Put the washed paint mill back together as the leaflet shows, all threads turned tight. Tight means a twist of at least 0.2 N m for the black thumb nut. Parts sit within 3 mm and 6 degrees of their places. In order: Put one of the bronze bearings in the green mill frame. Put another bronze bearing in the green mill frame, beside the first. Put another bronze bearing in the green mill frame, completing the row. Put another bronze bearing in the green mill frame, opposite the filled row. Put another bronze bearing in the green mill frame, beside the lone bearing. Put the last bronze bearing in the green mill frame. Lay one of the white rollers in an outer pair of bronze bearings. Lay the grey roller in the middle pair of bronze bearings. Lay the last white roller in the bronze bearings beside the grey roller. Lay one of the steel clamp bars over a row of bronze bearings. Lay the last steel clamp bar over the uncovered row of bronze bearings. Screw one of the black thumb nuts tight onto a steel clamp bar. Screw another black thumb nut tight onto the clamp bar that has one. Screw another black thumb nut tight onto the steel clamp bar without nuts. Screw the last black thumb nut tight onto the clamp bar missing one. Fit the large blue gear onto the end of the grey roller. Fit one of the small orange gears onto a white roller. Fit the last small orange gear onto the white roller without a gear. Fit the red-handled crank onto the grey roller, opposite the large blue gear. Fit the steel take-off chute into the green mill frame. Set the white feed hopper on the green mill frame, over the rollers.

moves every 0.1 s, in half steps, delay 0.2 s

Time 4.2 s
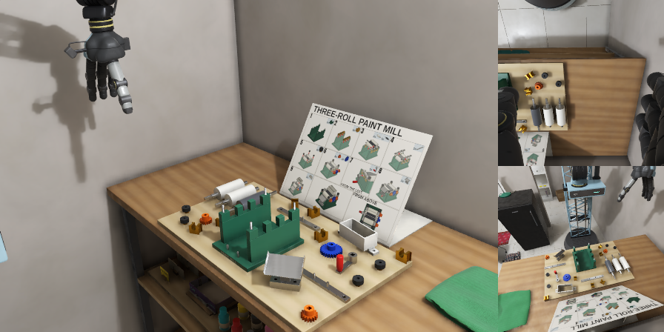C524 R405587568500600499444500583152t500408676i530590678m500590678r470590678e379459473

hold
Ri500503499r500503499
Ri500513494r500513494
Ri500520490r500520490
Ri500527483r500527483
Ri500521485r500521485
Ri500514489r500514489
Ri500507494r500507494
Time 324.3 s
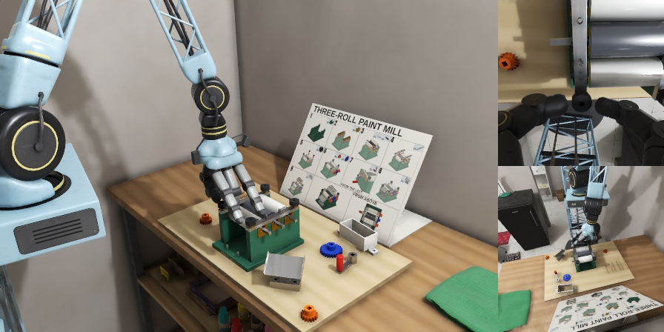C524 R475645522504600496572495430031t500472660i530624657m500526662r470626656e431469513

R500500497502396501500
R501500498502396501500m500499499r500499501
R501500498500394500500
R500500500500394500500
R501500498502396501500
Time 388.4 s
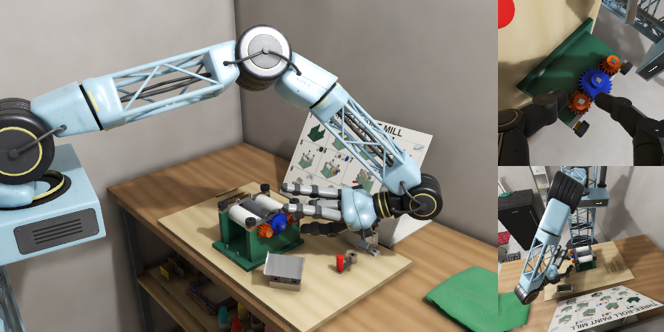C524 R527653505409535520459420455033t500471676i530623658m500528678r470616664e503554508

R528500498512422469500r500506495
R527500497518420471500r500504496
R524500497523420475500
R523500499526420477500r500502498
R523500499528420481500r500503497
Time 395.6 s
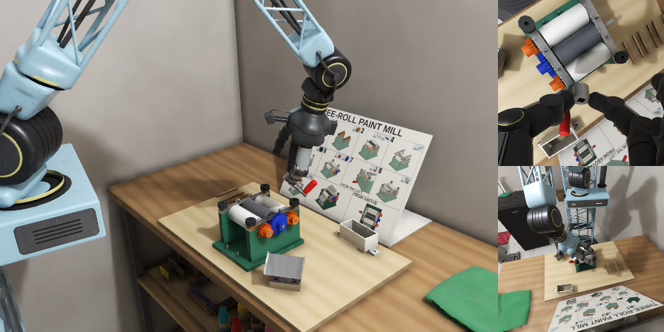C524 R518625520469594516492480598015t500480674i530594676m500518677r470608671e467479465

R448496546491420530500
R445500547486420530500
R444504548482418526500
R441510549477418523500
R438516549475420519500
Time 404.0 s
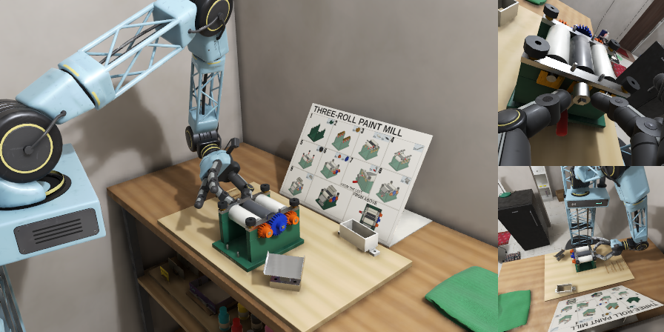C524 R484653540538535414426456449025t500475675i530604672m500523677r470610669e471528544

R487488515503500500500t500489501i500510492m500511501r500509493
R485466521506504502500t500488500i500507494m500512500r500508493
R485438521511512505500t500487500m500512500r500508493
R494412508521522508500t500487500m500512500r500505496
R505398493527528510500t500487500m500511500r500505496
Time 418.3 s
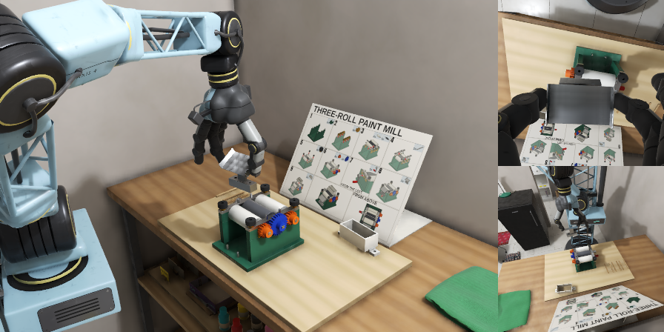C524 R484609500507600506432500573077t500448676i530595676m500549678r470595676e426525394

R479620519503510500500e517482542
R489624509e525484544
R494606505e520480548
R497584500e518484544
R498560499e518494530
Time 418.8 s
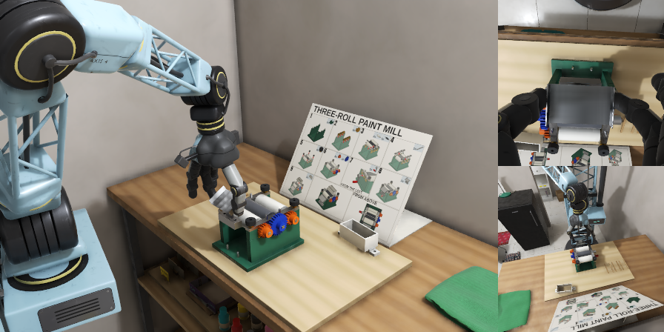C524 R478637506507600505439501579077t500448676i530595676m500549678r470595676e430519405

R500542497
R501524498
R500512500
hold
hold
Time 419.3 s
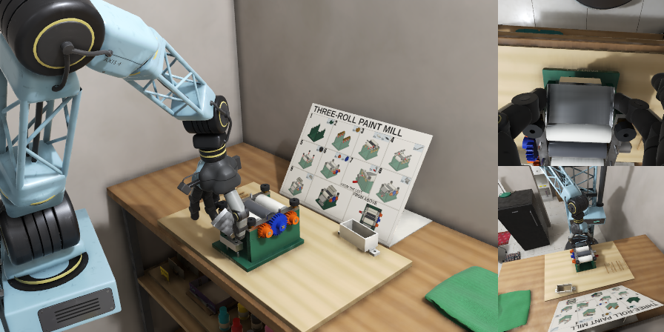C524 R478650506507600506439500579077t500448676i530595676m500549678r470595676e435517413

hold
R500502500504498498500
R497506500506498495500
R498506499506500495500
R499502502
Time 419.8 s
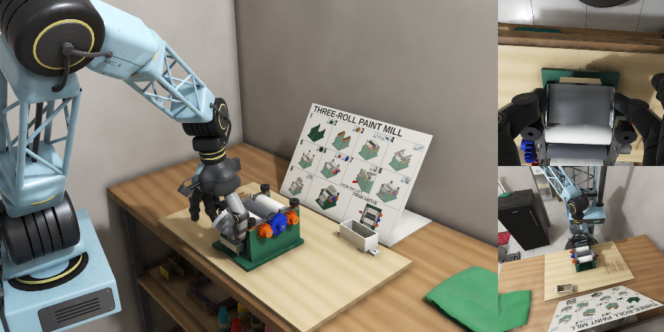C524 R478651506509599508438499578077t500448676i530595676m500549678r470595676e434517412

R500502500
R500502500
R500502500
R500502500
R500504500
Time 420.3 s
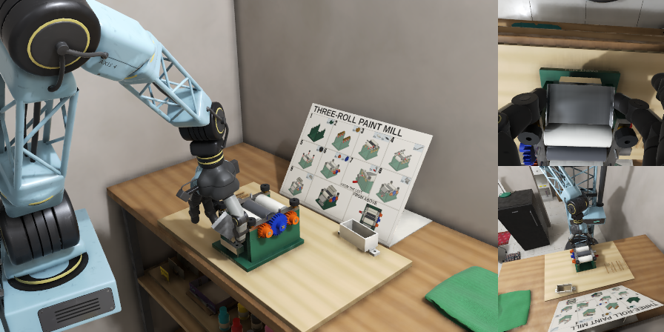C524 R478652506510599510438499579077t500448676i530595676m500549678r470595676e434516412

hold
R500500500
hold
hold
R498504499
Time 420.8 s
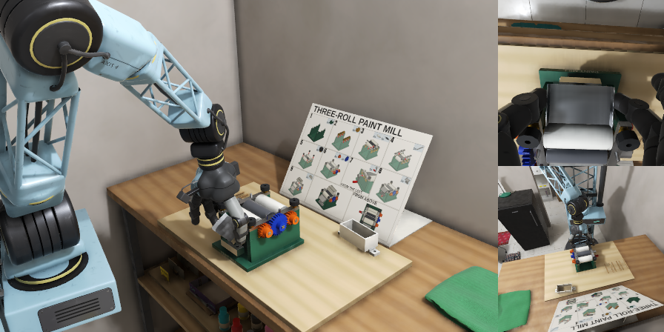C524 R478653506510599510438499578077t500448676i530595676m500549678r470595676e435516413

R498508499
R500510500
R500510500
R500508500
R500504500
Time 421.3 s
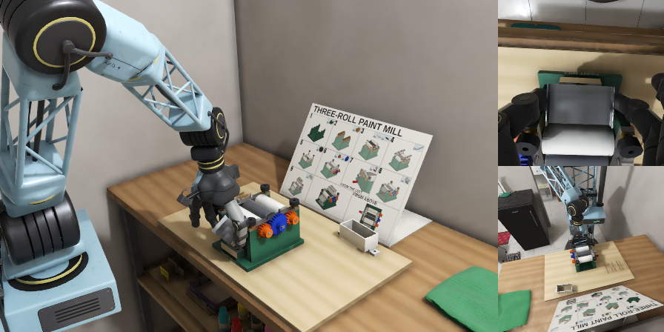C524 R478655506510599509438499579077t500448676i530595676m500549678r470595676e435516414

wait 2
R500500500t500513498m500480497
Rt500499500m500499500
R498496499m500500501
R497486498m500499500
R495476497t500487500i500530481r500529481
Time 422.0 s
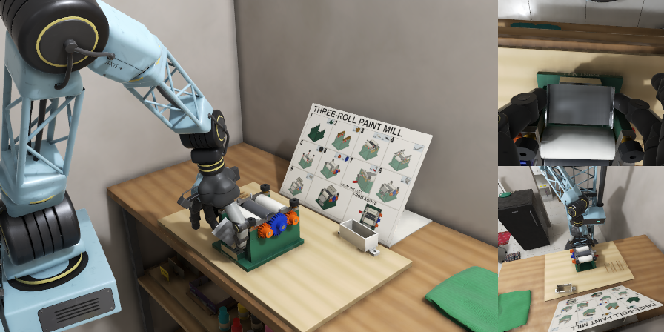C524 R478656506510599510438499578080t500446676i530595676m500550678r470595676e436516415

R493470495t500494501i500527484m500488499r500526484
R493476495t500504500i500514491m500476496r500514492
Rt500518500i500497502m500473495r500494504
Rt500501499i500506495m500517501r500506495
R500500500m500527503
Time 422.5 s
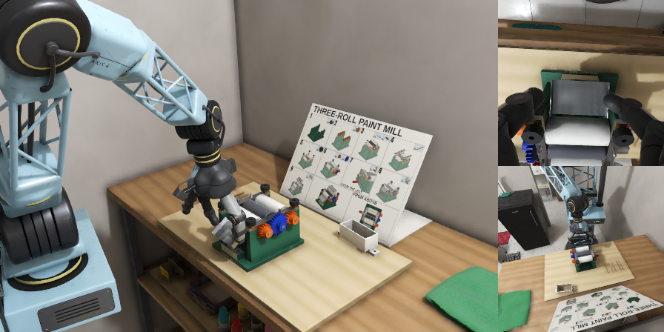C524 R476650505510599510438499578068t500443677i530618663m500534676r470618663e431516411

hold
hold
hold
Re506508495
Re517518483
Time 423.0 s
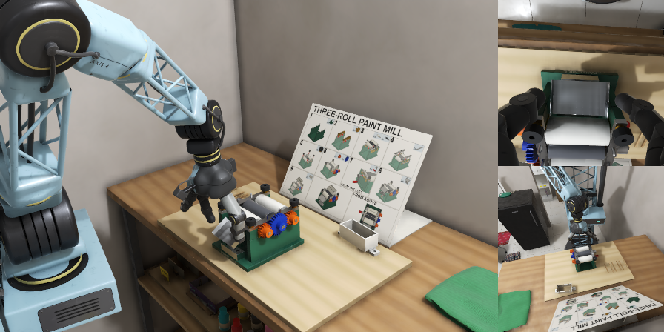C524 R476651505510599510438499578090t500442676i530624657m500556678r470625657e431516411

Re524526476
Re524528473
Re526530474
Re527532472
Re527532475
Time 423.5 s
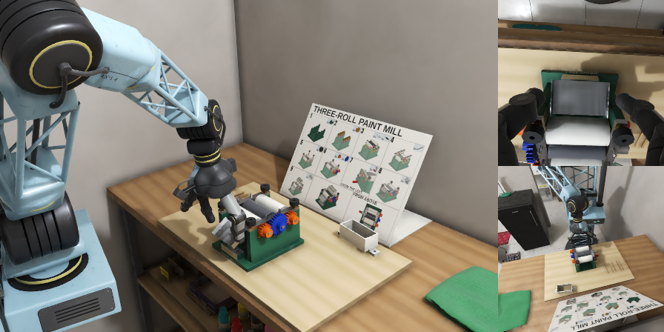C524 R476651505510599510438499578091t500442676i530624657m500556678r470625657e437523404

Re527532475
Re527534475
R500496500t500498500m500502500e522530479
R498482499t500494500m500506500e504516483
R498464499499500502500t500494500m500506500e488504486
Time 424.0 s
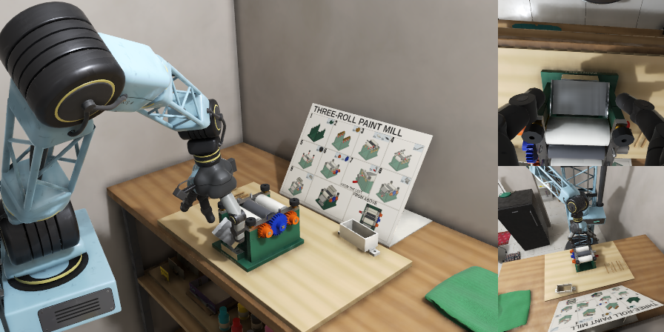C524 R476650505510599510438499578091t500442676i530624657m500556678r470625657e443530398

R506442499499502502500e483502486
R527430504498502503500e504516483
R564432511498502503500e527518500
R596446516497504505500e543510523
R614466519495506504500e556506542
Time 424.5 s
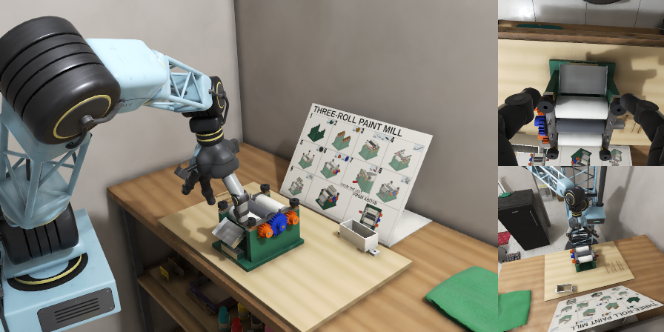C524 R483635505509599509439499579102t500436676i530624657m500562678r470625657e444534393

R621486519495506504500e564510548
R625500517496504502500e570518550
R624510519496504502500e575526550
R624520519496506502500e576534551
R622532518496506502500e576540551
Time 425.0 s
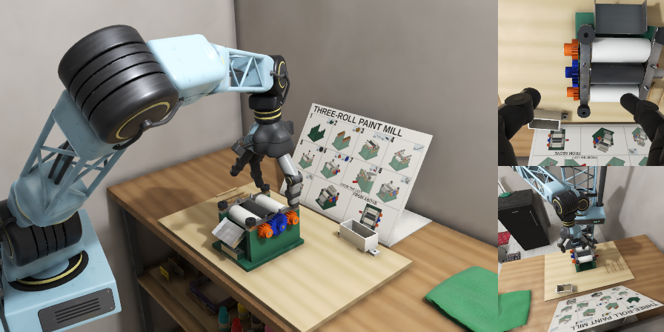C524 R511631510504600505442498581103t500436676i530624657m500562678r470625657e458538402

R611540517497504500500e571544548
R568530511498504499500e544528531
R525512503e514508512
R501500498498500496500
hold
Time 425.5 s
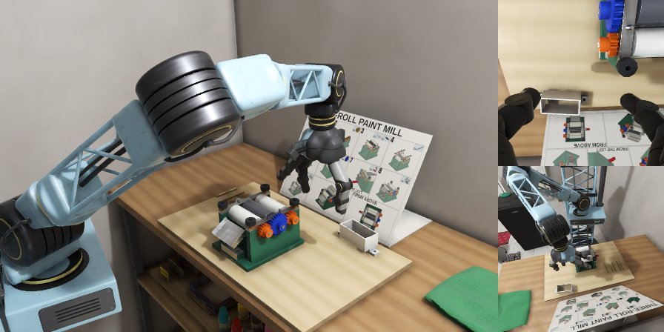C524 R537639514501600502446498584103t500436676i530624657m500562678r470625657e477548414

hold
hold
R500506500e506514492
R502514501e514526488
R501522498500498500500e516532487
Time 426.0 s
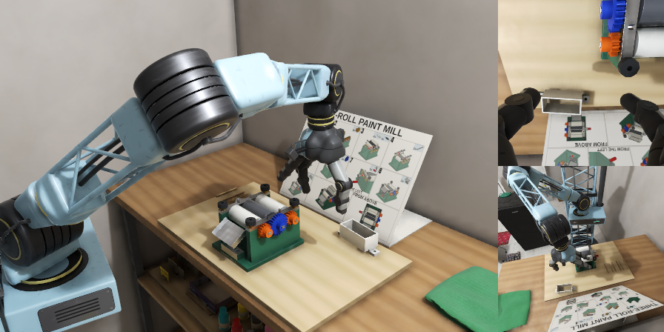C524 R537639513502600502445500584103t500436676i530624657m500562678r470625657e476548415

R500524500e516532487
R500522500e516532487
R500518500e514530488
R499512502
R500506500
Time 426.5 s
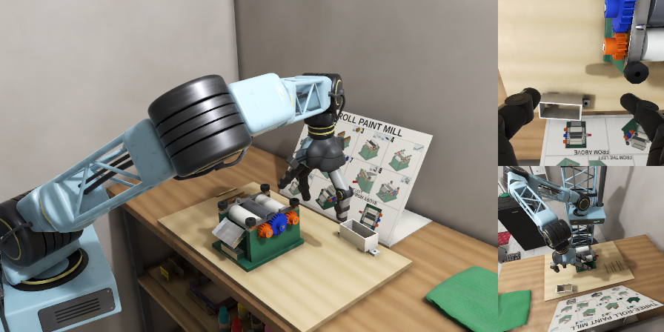C524 R537644513502600502445500583103t500436676i530624657m500562678r470625657e481556412

R500502500
hold
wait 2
R500494500
R500486500
R500476500
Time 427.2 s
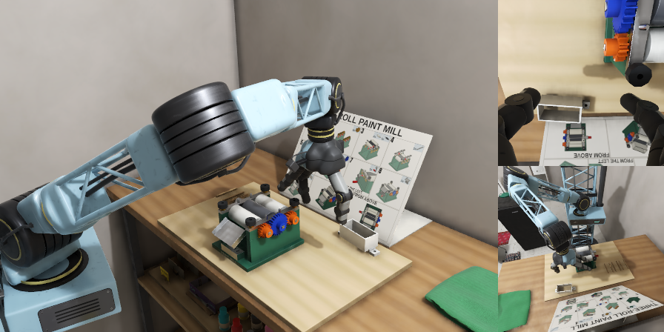C524 R537646513502600502445500583103t500436676i530624657m500562678r470625657e482558411

R500468500
R500460500e492490497
R500460500
R500484497500498500500
R500510500
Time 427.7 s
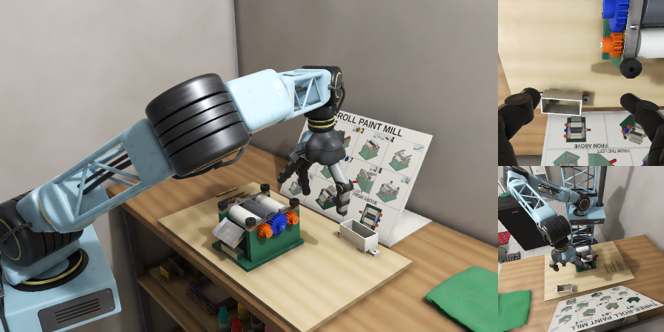C524 R537638513503600502445500583103t500436676i530624657m500562678r470625657e480555411

R500516500
R500510500
hold
hold
hold
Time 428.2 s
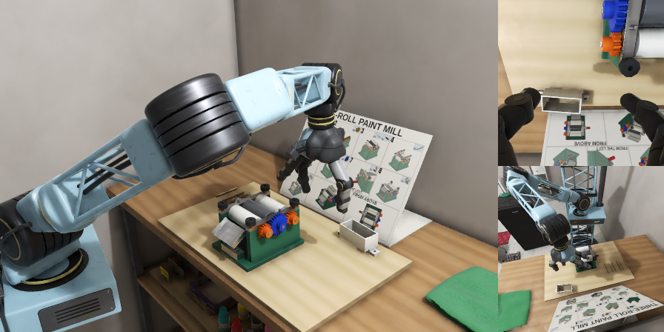C524 R537638513503600502444500583103t500436676i530624657m500562678r470625657e480555411

R500508500
R500516500
R500522500
R500522500
R500520500
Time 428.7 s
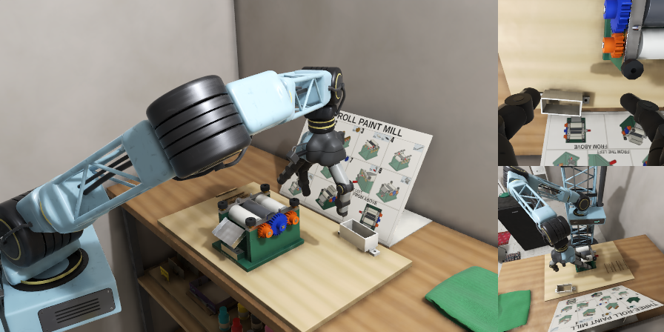C524 R537641513502600502444500583103t500436676i530624657m500562678r470625657e480556411

R500516500
R500512500
R500506500
R500502500
hold
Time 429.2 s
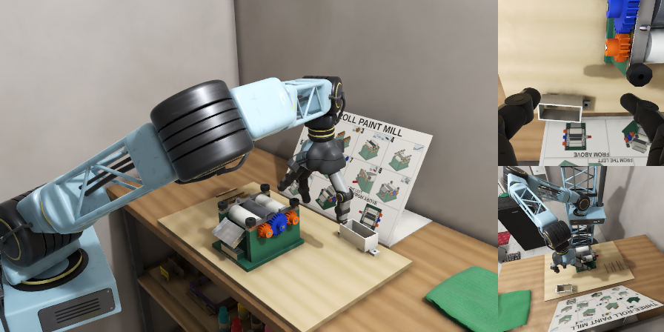C524 R537645513502600502444500583103t500436676i530624657m500562678r470625657e481557411

hold
R500494500e502506497
R500486500
R500478500
R500470500
R500460500
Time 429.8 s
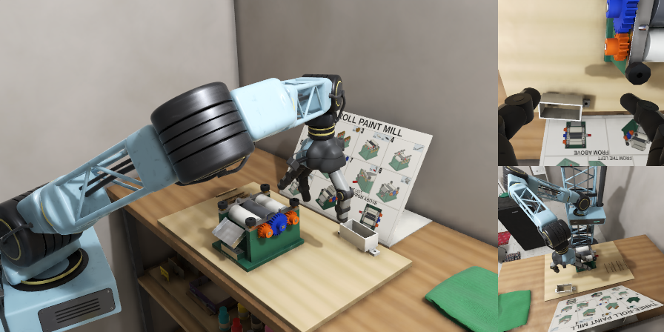C524 R537644513503600502444500583103t500436676i530624657m500562678r470625657e481558411

R500458500
R497482500
R498510499e505510496
R500518500e507512497
R500510500
